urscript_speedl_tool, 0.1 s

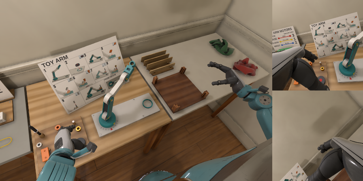R 389 477 464, -99 0 17, 16 -5 99, 96, tips 15 -12 123, 21 106 124, 4 106 125. L -159 556 177, 30 89 34, 75 0 -66, 96, tips 15 12 123, 21 -106 124, 4 -106 125. Base. Camera 771, 6 81 59, 100 -7 0

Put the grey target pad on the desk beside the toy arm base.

speedl(in_tool([0.000, 0.000, 0.000, 0.00, 0.00, 0.00]), a=5) # right
rq_move(0) # right
set_thumb([0.000, 0.000, 0.000]) # right
set_index([0.000, 0.000, 0.000]) # right
set_middle([0.000, 0.000, 0.000]) # right
speedl(in_tool([-0.025, -0.018, -0.016, 0.07, -0.10, -0.13]), a=5) # left
rq_move(0) # left
set_thumb([0.000, 0.000, 0.000]) # left
set_index([0.000, 0.000, 0.000]) # left
set_middle([0.000, 0.000, 0.000]) # left
set_base([0.000, 0.000, 0.00])
